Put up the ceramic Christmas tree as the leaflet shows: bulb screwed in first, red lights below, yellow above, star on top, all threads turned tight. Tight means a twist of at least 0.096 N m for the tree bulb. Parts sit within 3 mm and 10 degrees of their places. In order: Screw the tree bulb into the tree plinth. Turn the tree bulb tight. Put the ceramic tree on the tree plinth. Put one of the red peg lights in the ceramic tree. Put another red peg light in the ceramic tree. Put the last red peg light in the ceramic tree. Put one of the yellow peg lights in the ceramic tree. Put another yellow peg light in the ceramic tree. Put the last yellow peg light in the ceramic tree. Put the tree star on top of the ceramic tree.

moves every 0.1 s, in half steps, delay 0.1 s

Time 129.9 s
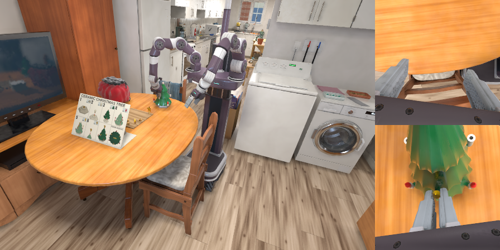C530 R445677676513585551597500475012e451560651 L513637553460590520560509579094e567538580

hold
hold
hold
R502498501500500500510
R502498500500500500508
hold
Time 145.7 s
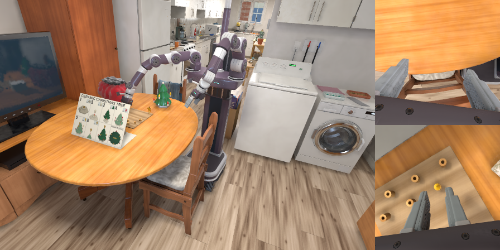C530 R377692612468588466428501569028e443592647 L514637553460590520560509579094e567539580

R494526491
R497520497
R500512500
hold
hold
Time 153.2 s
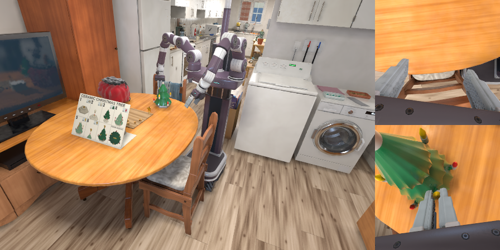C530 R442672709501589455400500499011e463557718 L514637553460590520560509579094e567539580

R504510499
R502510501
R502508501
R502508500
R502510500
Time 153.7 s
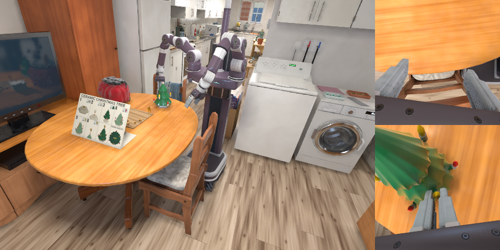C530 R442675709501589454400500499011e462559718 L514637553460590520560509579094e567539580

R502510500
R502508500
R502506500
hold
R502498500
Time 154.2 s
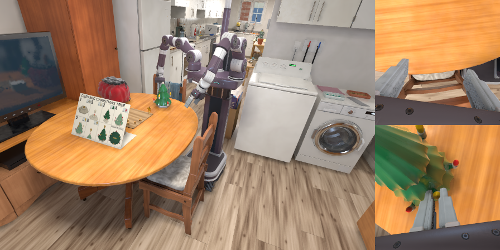C530 R442677708501589454400500499011e462562719 L514637553460590520560509579094e567539580

hold
hold
hold
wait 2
R502498501500500500510
R502498501500500500508
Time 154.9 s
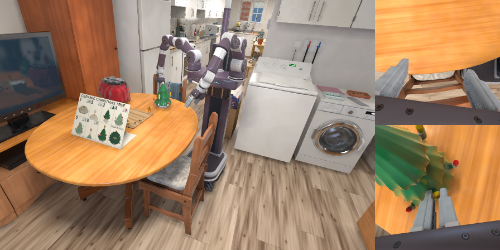C530 R442677708501589455400500499011e462561719 L514637553460590520560509579094e567539580

hold
hold
R500492500502500501500
R495472505505504503500
R490450502507508502500
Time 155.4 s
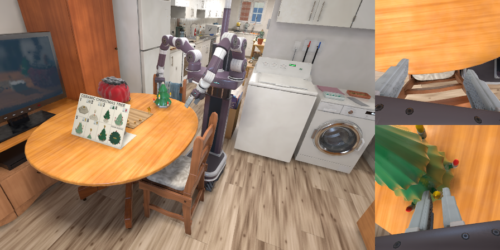C530 R442677709500589455400500499019e462561719 L514637553460590520560509579094e567539580

R481430482512514505500
R475422457516518506540
R472426435516518506540
R470438419514520507540
R469462407512520507510
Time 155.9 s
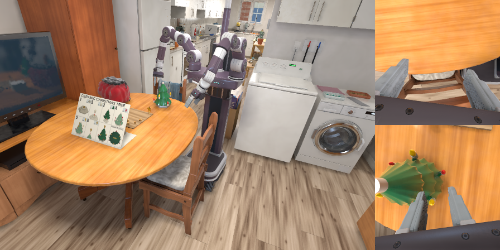C530 R436660701491594466401494512052e464542707 L514637553460590520560509579094e567539580

R473490404509518504500
R479522404504512501500
R484548407500510500500
R490564414496508499500
R492568416491510498500
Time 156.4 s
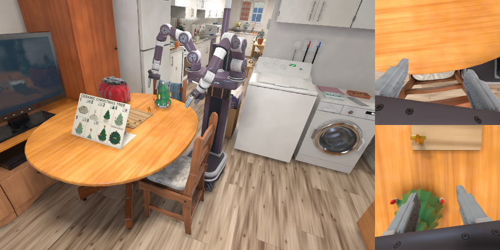C530 R429660676484596475404491526062e460540685 L513638553460590520560509579094e567539580

R497564410485514497500
R503554409481516498500
R513544419479516499500
R517536434483512498500
R510532456490506500500
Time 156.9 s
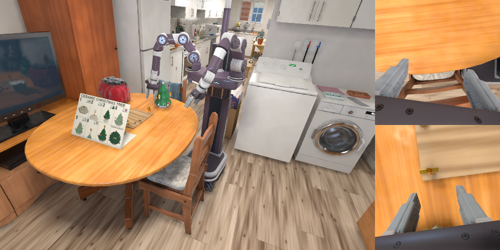C530 R429676653484593466408498538062e455556673 L513638553460590520560509579094e567539580

R500528475494502501500
hold
R500504498
hold
hold
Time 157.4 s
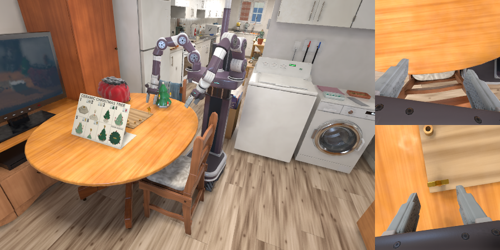C530 R429682646483591462409500541062e455562669 L513637553460590520560509579094e567539580

R498512492
R492528483498498500500
R489536482
R490534484
R495528487
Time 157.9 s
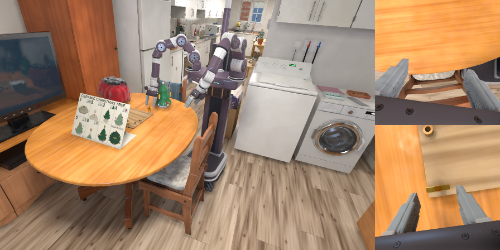C530 R428688643484591461408501540062e453568667 L513638553460590520560509579094e567539580

R498522490
R501512496
hold
hold
R502496501500500500460
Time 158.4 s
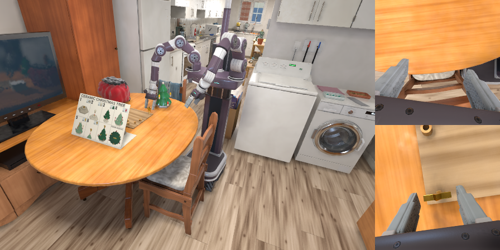C530 R427693641484591461408500540062e452573666 L514637553460590520560509579094e567539580

R502496501500500500460
R502498501500500500460
R502498500500500500490
R502496500500500500490
R502482500500500502490
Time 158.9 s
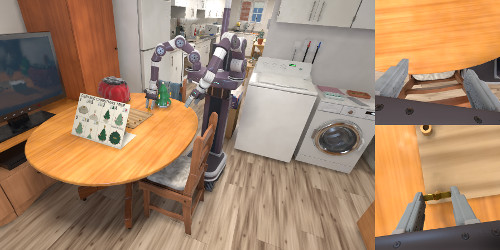C530 R427693641484591461408501540044e452573666 L513637553460590520560509579094e567539580

R502468501
R502458501
R502456501
R502462500
R502472500
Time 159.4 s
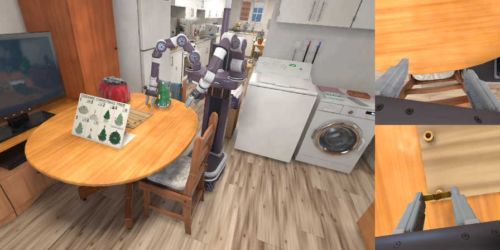C530 R426684641483591461408499540044e454566666 L514637553460590520560509579094e567539580

R502484500
hold
hold
R506478515
R511458530
R518442551500498498500
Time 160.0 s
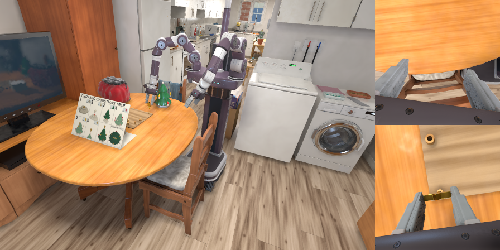C530 R427680642483591461408500540044e455561667 L513638553460590520560509579094e567539580

R526436566500498498500
R530432573
R532430574
R536426574500500498500
R539422569
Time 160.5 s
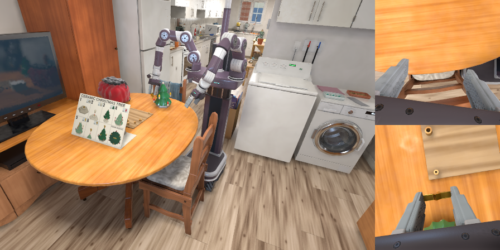C530 R433664659483590461408500539044e461545680 L513637553460590520560509579094e567539580

R540418564
R539418560500502498500
R540422562
R541426568
R545436576
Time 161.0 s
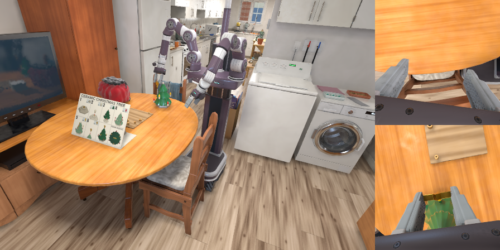C530 R441645675482590461409500541044e475526690 L514637553460590520560509579094e567539580

R546450579
R543466578501502498500
R537482567
R523500538
R509512510
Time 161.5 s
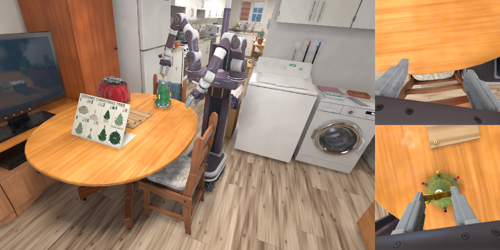C530 R453631696482590461409500541044e488518698 L514637553460589520560509579094e567539580

R504512499
R502504500
hold
hold
hold
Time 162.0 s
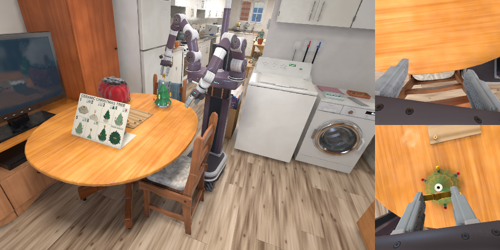C530 R454633698483591462409501541044e487519699 L514637553460590520560509579094e567539580

R501498496
R498498490498500500500
R497500488
R498500490
R498502492
R500502492
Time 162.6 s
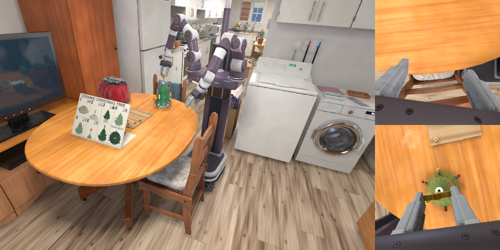C530 R453634696483591461409501541044e487520699 L513637553460590520560509579094e567539580

R501506496
R501508498
R502508500
R502508501
R502508501
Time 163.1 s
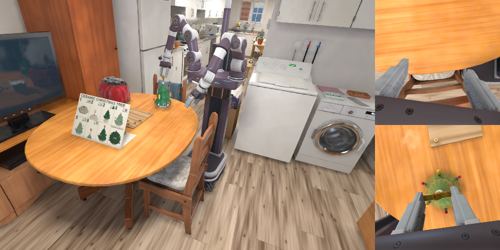C530 R452636694483590461409501541044e485521699 L513637553460590520560509579094e567539580

R504508499
R504510499
R502510500
R502510500
R502508501
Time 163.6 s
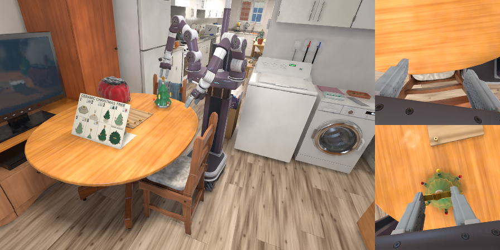C530 R452639694483590461409501541044e483523700 L514637553460590520560509579094e567539580

hold
hold
hold
R502498500500500500528
hold
hold
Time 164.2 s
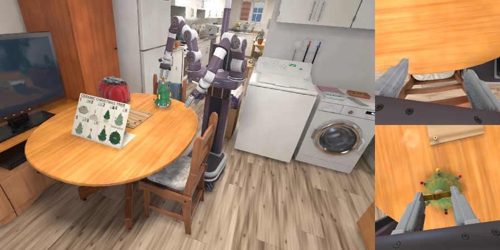C530 R452640694483590461409501541049e483524701 L514637553460590520560509579094e567539580

hold
R505488503
R509470510
R513454513
R521446511
